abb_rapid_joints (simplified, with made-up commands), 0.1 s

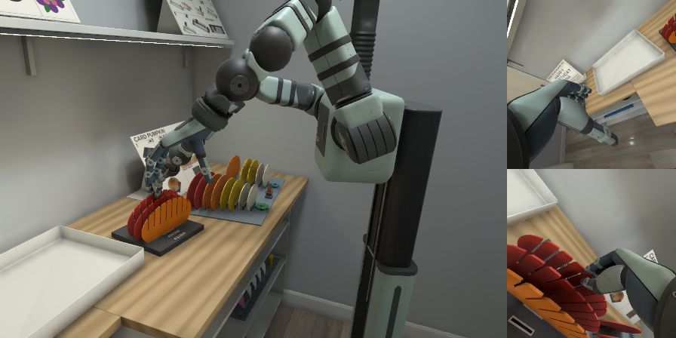R joints 108 -15 17 70 44 -2 27, 634 -128 140, 5 -14 -99, 88 -46 11, 0, tips 12 34 104, 20 44 106, 5 45 105, -8 36 47. L joints 154 -13 -58 122 -55 -10 -15, 440 351 385, 0 0 -100, -100 0 0, 81, tips 13 10 103, 18 -89 104, 3 -89 105, -11 -90 102. Torso joints 817. Base. Camera 307 961 607, 0 -95 -31, -100 -2 4
T_ROB_R: MoveAbsJ [108.1,-15.2,17.4,70.0,44.3,-2.2,26.5], v10, fine, tool0;
T_ROB_R: g_MoveTo 0.0;
T_ROB_R: Set_thumb [12.2,33.9,104.0];
T_ROB_R: Set_index [19.8,44.4,105.6];
T_ROB_R: Set_middle [4.7,44.6,105.1];
T_ROB_R: Set_ring [-8.2,35.7,47.1];
T_ROB_L: MoveAbsJ [154.3,-12.8,-57.7,122.0,-54.9,-9.9,-14.6], v10, fine, tool0;
T_ROB_L: g_MoveTo 80.6;
T_ROB_L: Set_thumb [12.6,10.3,103.3];
T_ROB_L: Set_index [17.7,-89.0,104.3];
T_ROB_L: Set_middle [3.4,-89.5,105.3];
T_ROB_L: Set_ring [-10.5,-90.1,102.1];
Set_torso [817.0];
Set_base [0.0,0.0,0.0];

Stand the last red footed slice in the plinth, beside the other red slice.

T_ROB_R: MoveAbsJ [107.8,-15.3,17.3,69.8,44.3,-2.0,26.6], v20, fine, tool0;
T_ROB_R: Set_thumb [14.1,48.6,98.0];
T_ROB_R: Set_index [17.8,35.8,102.1];
T_ROB_R: Set_middle [4.4,36.9,101.2];
T_ROB_R: Set_ring [-8.2,35.3,47.4];
